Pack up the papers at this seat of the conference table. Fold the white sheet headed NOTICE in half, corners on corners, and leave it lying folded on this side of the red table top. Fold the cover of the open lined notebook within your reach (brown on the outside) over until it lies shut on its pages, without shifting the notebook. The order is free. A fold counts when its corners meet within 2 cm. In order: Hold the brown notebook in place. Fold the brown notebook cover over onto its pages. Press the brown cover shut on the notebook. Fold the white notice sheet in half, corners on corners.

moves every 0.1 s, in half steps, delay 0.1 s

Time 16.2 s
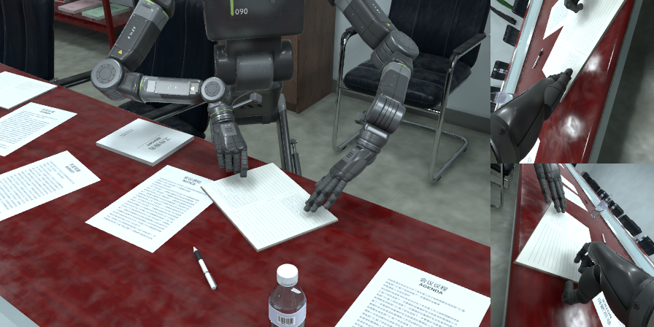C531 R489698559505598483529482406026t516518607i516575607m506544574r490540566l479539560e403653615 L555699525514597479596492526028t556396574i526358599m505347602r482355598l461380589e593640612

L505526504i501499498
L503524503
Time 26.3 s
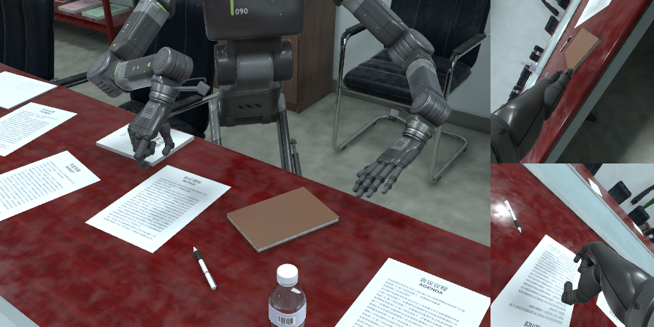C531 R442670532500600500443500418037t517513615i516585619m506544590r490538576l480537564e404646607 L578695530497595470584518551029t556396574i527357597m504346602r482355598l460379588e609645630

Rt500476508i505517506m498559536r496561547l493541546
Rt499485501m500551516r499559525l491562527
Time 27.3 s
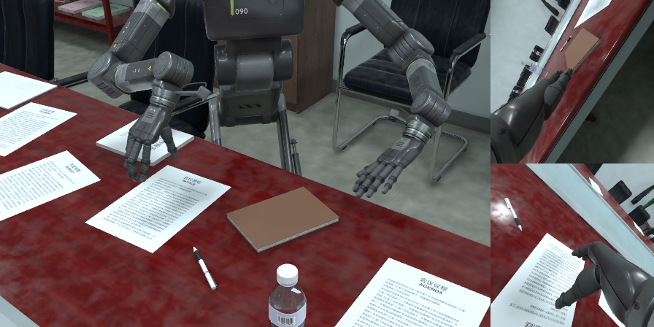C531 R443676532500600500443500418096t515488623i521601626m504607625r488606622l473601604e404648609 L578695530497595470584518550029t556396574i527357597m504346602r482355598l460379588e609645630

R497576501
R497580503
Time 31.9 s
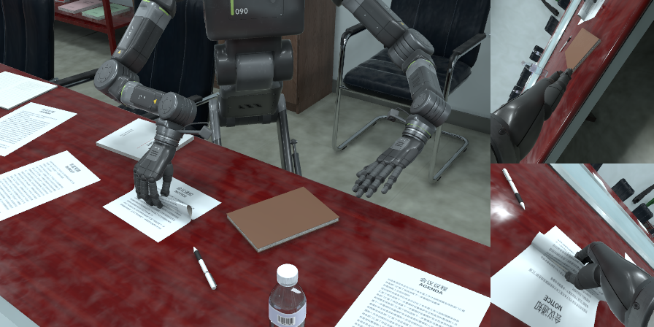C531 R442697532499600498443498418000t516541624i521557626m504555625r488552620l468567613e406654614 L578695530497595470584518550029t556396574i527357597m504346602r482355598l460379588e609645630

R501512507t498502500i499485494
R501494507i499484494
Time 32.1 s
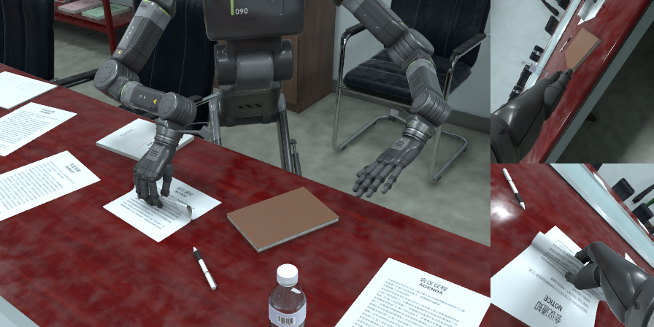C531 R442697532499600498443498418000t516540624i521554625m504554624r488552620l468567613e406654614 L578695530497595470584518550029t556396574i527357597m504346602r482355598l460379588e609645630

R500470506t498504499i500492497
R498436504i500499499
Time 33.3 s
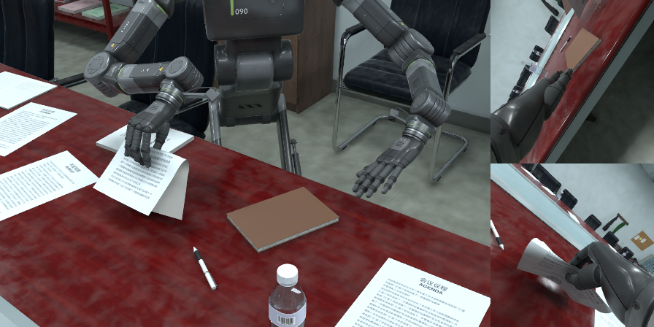C531 R439667528479593469449463423000t515539624i521553624m505553624r488552620l468567613e401648611 L578695530497595470584518550029t556396574i527357597m504346602r482355598l460379588e609645630

hold
hold
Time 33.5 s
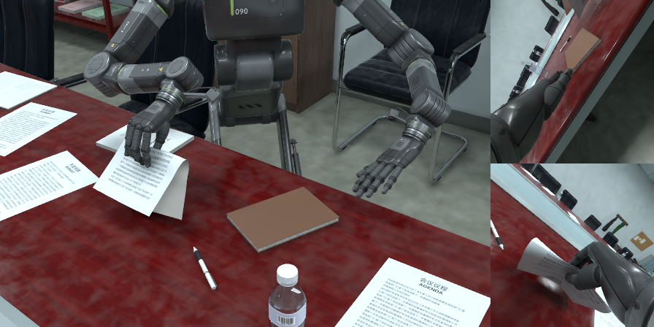C531 R439667528479593469449463423000t515539624i521553624m505553624r488552620l468567613e401648611 L578695530497595470584518550029t556396574i527357597m504346602r482355598l460379588e609645630

hold
hold
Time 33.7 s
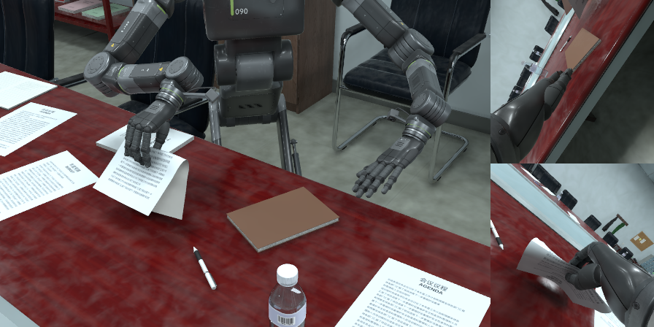C531 R439667528479593469449463423000t515539624i521553624m505553624r488552620l468567613e401648611 L578695530497595470584518551029t556396574i527357597m504346602r482355598l460379588e609645630

hold
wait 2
R497498492486500507500
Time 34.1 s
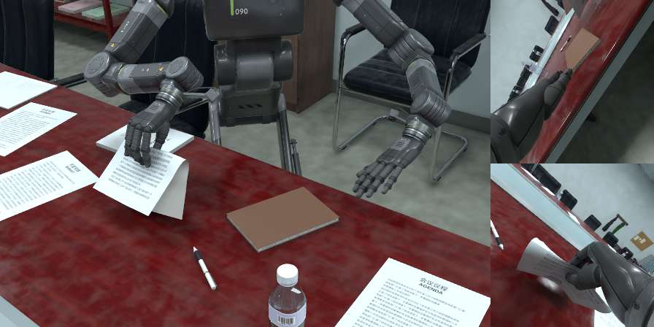C531 R439667528479593469449463423000t515539624i521553624m505553624r488552620l468567613e401648611 L578695530497595470584518551029t556396574i527357597m504346602r482355598l460379588e609645630

R492496483471500516500
R489506480468500519500
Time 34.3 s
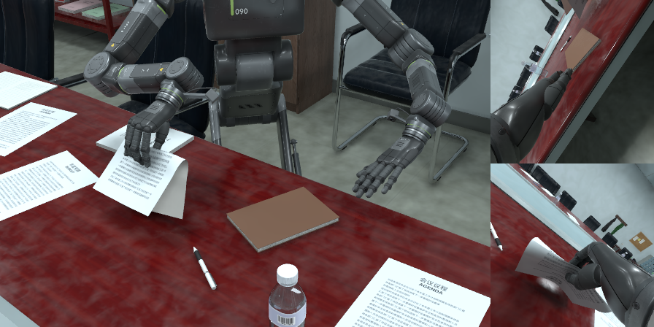C531 R438666527475590463450456425000t515539624i521553624m505553624r488552620l468567613e401648612 L578695530497595470584518551029t556396574i527357597m504346602r482355598l460379588e609645630

R488520482470500520500
R489534485470500520500
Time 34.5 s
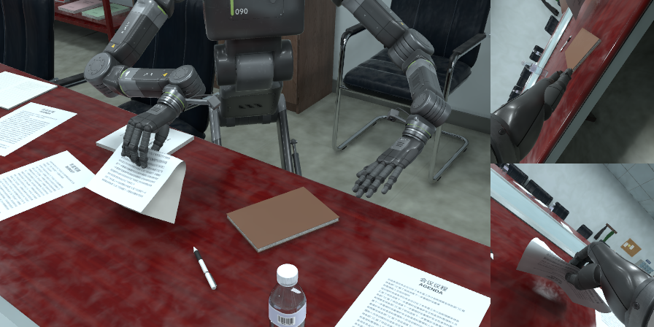C531 R436667524469583453454444431000t515539624i521553624m505553624r488552620l468567613e401650613 L578695530497595470584518551029t556396574i527357597m504346602r482355598l460379588e609645630

R491544490473500519500e506514511
R500564500479498513500e510520513
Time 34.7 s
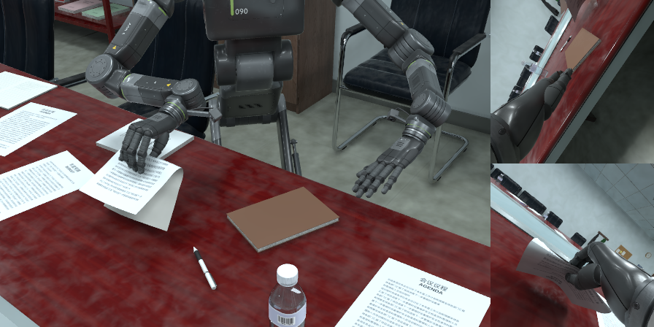C531 R435670522463575445459433438000t515539624i521553624m505553624r488552620l468567613e402651615 L578695530497595470584518551029t556396574i527357597m504346602r482355598l460379588e609645630

R507578509485498509500e519528517
R513586521e525532519
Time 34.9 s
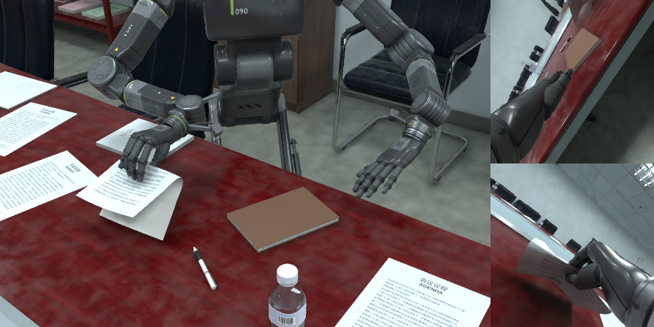C531 R435678522460569440462428442000t515539624i521553624m505553624r488552620l468567613e403654616 L578696530497595470584518551029t556396574i527357597m504346602r482355598l460379588e609645630

R515582526497500501500e525530517
R515566526e520524515
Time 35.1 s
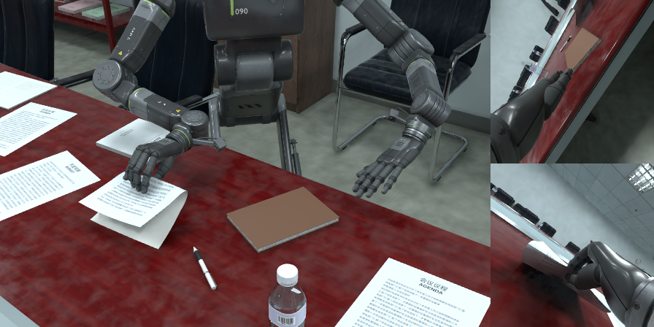C531 R437686524459567438463426444000t515538624i521553624m505553624r488552620l468567613e406657618 L578695530497595470584518550029t556396574i527357597m504346602r482355598l460379588e609645630

R512546523e515518511
R507522514e507508505
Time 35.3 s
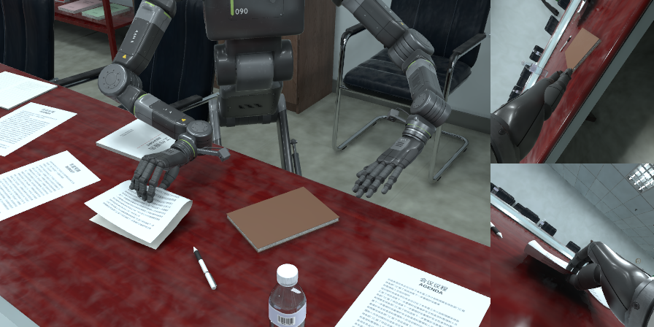C531 R438693527459567438463426444000t515538625i521553624m505553624r488552620l468567613e408659620 L578696530497595470584518551029t556396574i527357597m504346602r482355598l460379588e609645630

hold
R500502500
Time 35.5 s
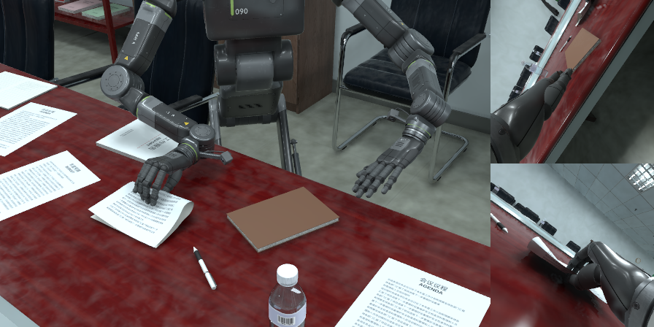C531 R439695528459567438463426444000t515538625i521553624m505553624r488552620l468567613e408660620 L578696530497595470584518551029t556396574i527357597m504346602r482355598l460379588e609645630

hold
hold
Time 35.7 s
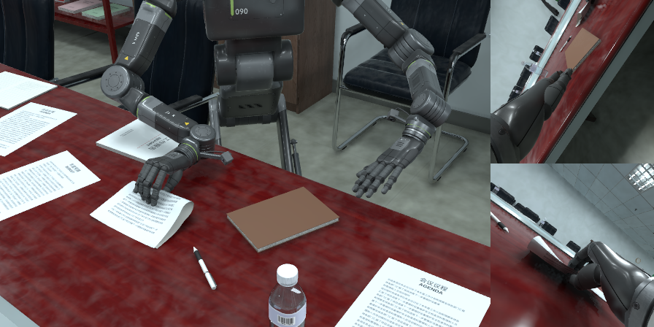C531 R439695528459567438463426444000t515538625i521553624m505553624r488552620l468567613e408660620 L578695530497595470584518550029t556396574i527357597m504346602r482355598l460379588e609645630

R499498502t500499500i500504501m499504502r500505502l502497499
R499496502t500492500i500510501m499511502r500510502l504497496
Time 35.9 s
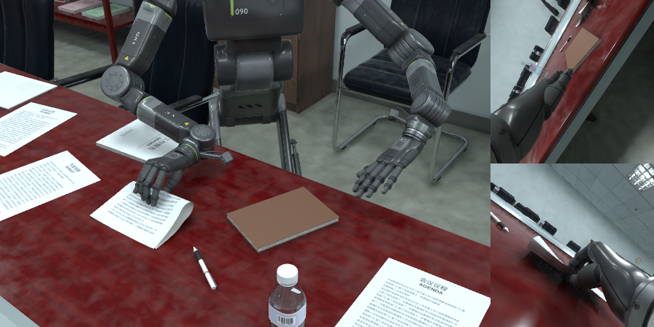C531 R439695528459567438463426444000t515538625i521553624m505553624r488553620l468566613e408660620 L578695530497595470584518550029t556396574i527357597m504346602r482355598l460379588e609645630

R499494502t500485500i500516501m499517502r500513501l502504497
R500494500t500486500i500514500m500514500l502508498
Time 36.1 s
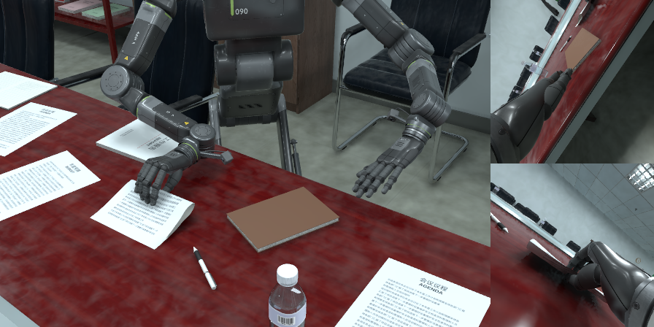C531 R439694528459567438463426444011t515534625i521560625m504560625r488560622l471563610e408660620 L578695530497595470584518550029t556396574i527357597m504346602r482355598l460379588e609645630

R502492505t500492500i500508500m500507500r500509500l501508499
R506492511i500502500l501505499
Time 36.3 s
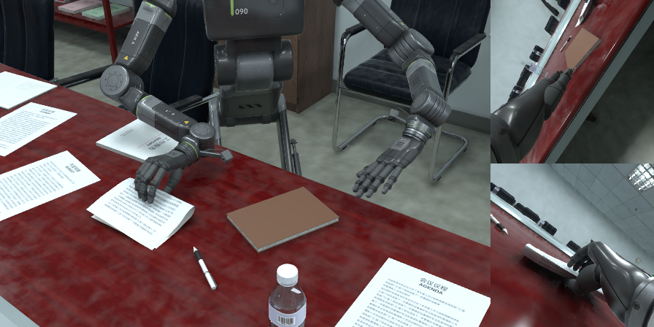C531 R439693528459567438463426444030t515525624i521570625m504570625r488566622l472570610e407659620 L578695530497595470584518551029t556396574i527357597m504346602r482355598l460379588e609645630

R514494523
R521494533l500501500
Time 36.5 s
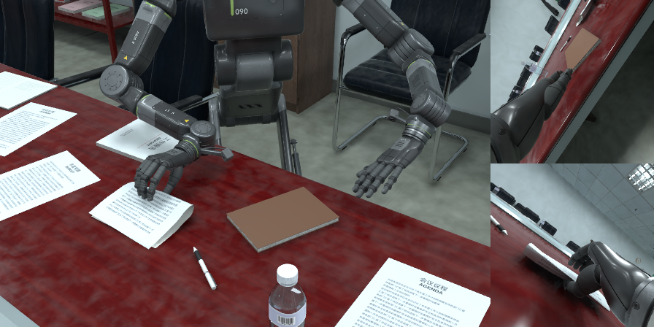C531 R440692530459567438463426444032t515523625i521571625m504571626r488570622l472572609e407660621 L578695530497595470584518551029t556396574i527357597m504346602r482355598l460379588e609645630

R527492544
R531488550
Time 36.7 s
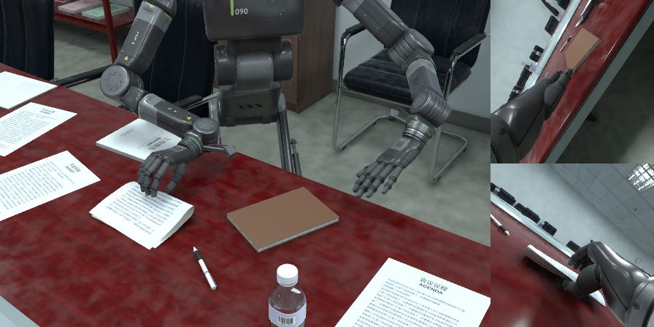C531 R442691534459567438463426444033t515523625i521570625m504571626r488571622l472573609e408661622 L578696530497595470584518551029t556396574i527357597m504346602r482355598l460379588e609645630

R528476542507500494500
R519464527515500489500e491492496
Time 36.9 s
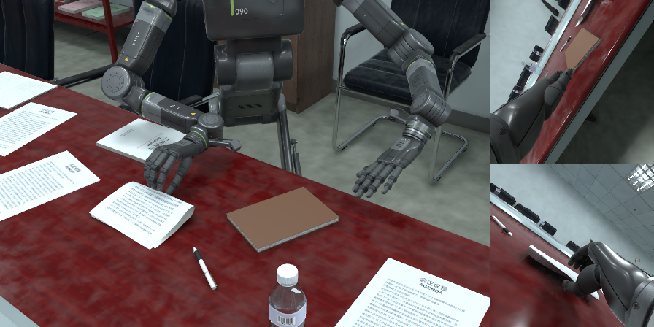C531 R446690539460568438463426443033t515523625i521570625m504571626r488571622l472573609e408662623 L578696530497595470584518551029t556396574i527357597m504346602r482355598l460379588e609645630

R500458504523502486500
R490460487526500485500
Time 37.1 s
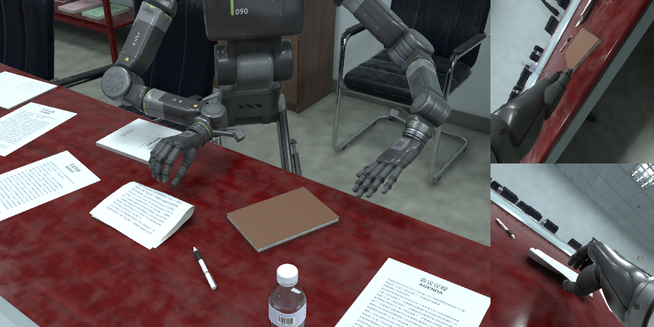C531 R448685541463574443459433438032t515523625i521570625m504571626r488571622l472573609e406660622 L578695530497595470584518550029t556396574i527357597m504346602r482355598l460379588e609645630

R490474487515500489500
hold
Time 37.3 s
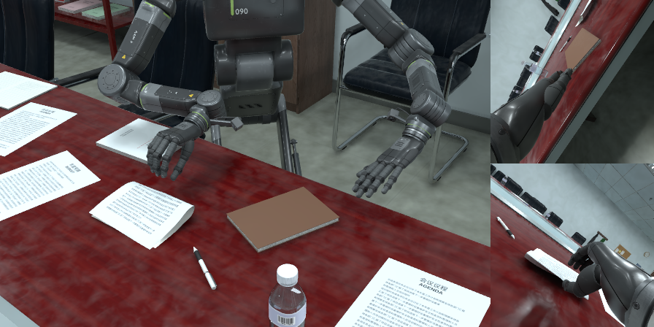C531 R446681540467580450456441433032t515523625i521570625m504571626r488571622l472573609e405658621 L578695530497595470584518550029t556396574i527357597m504346602r482355598l460379588e609645630

R498500499
hold
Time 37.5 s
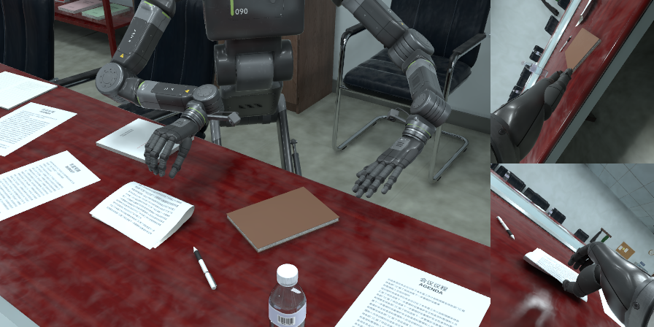C531 R446681539468581451455441433032t515523625i521570625m504571626r488571622l472573609e405658621 L578696530497595470584518550029t556396574i527357597m504346602r482355598l460379588e609645630

hold
hold
R505486509505500498500t500495500i500505500m500505500r500505500l500505500
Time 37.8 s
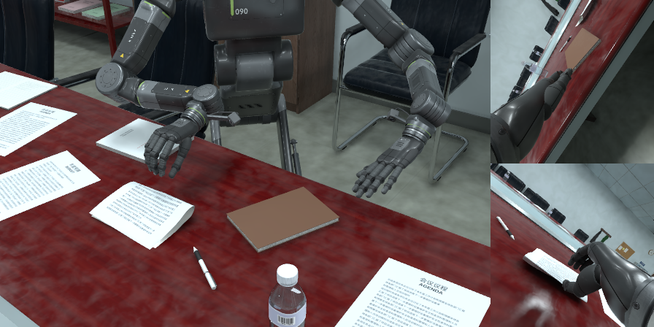C531 R446681539468581451455441433032t515523625i521570625m504571626r488571622l472573609e405658621 L578696530497595470584518550029t556396574i527357597m504346602r482355598l460379588e609645630

R509470515510500496500t500489500i500511500m500511500r500511500l501508500
R513456521512500492500t500487500i500513500m500513500r500513500l501510500
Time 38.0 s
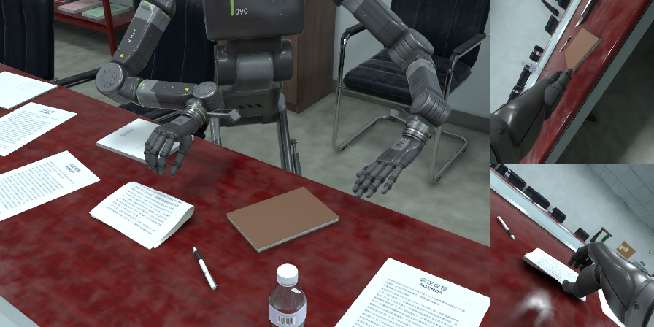C531 R447678541469583454454444430043t515518625i521575625m504576626r488576622l472578609e405658620 L578695530497595470584518550029t556396574i527357597m504346602r482355598l460379588e609645630

R516448524515500489500l501506500e503490482
R517444527518500488500l500504500e506488476
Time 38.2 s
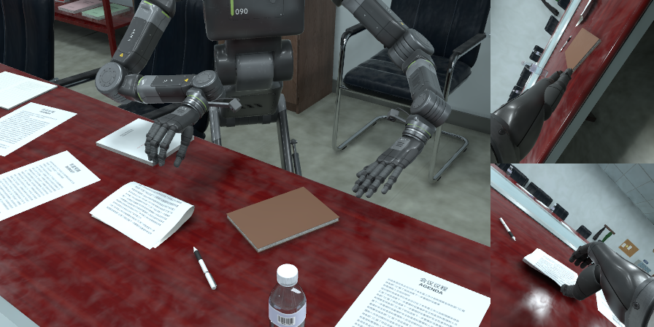C531 R449673544473587458452450428058t515511625i521583625m504583626r488584622l473583609e405657618 L578696530497595470584518550029t556396574i527357597m504346602r482355598l460379588e609645630

R516444524518500488500l499503500
R513456521515500491500l499503500
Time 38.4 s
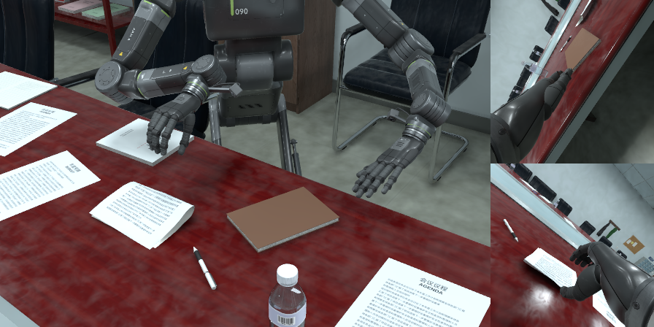C531 R451666547477590464450457425060t515509625i521584625m504584626r488585622l473585609e406656616 L578696530497595470584518551029t556396574i527357597m504346602r482355598l460379588e609645630

R509470515511500494500
R505484509
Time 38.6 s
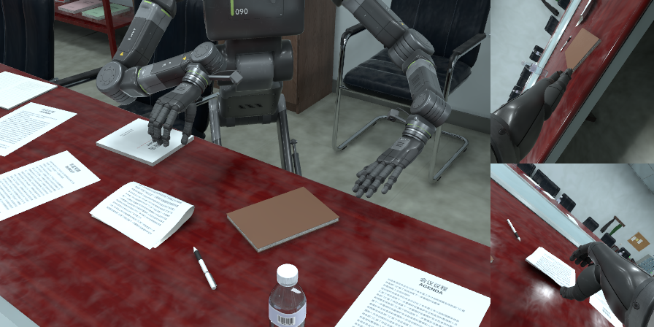C531 R452663548479592468449462423060t515509625i521584625m504584626r488585622l472587609e408655614 L578696530497595470584518550029t556396574i527357597m504346602r482355598l460379588e609645630

hold
R499502502
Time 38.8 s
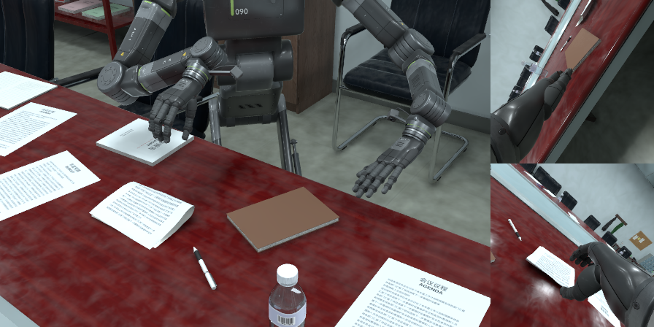C531 R453662549479593469449463423060t515509625i521584625m504584626r488585622l472587609e408655613 L578696530497595470584518550029t556396574i527357597m504346602r482355598l460379588e609645630

hold
hold
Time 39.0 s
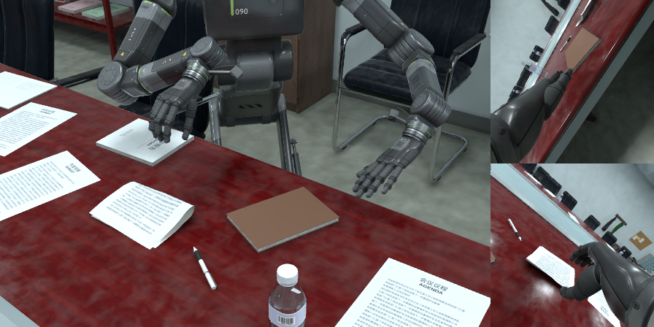C531 R453662549479593469449463423060t515509625i521584625m504584626r488585622l472587609e408655614 L578695530497595470584518550029t556396574i527357597m504346602r482355598l460379588e609645630

hold
hold
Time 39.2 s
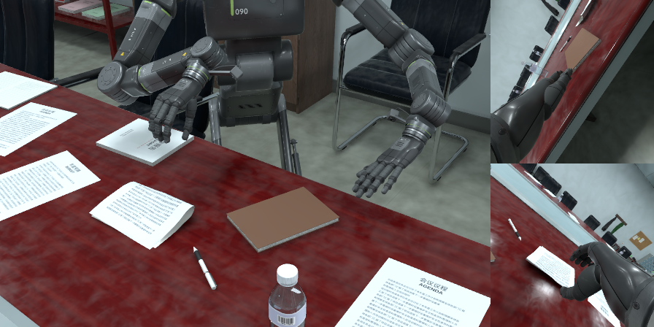C531 R453662549479593469449463423060t515509625i521584625m504584626r488585622l472587609e408655614 L578695530497595470584518550029t556396574i527357597m504346602r482355598l460379588e609645630

hold
hold
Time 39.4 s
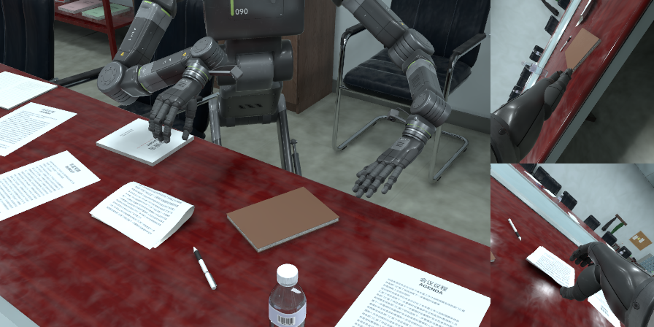C531 R453662549479593469449463423060t515509625i521584625m504584626r488585622l472587609e408655614 L578695530497595470584518551029t556396574i527357597m504346602r482355598l460379588e609645630

hold
hold
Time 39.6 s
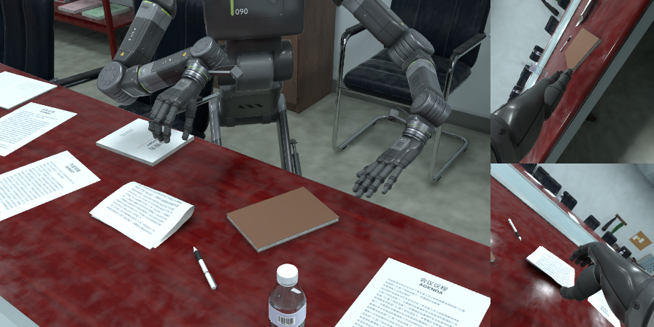C531 R453662549479593469449463423060t515509625i521584625m504584626r488585622l472587609e408655614 L578696530497595470584518551029t556396574i527357597m504346602r482355598l460379588e609645630

done
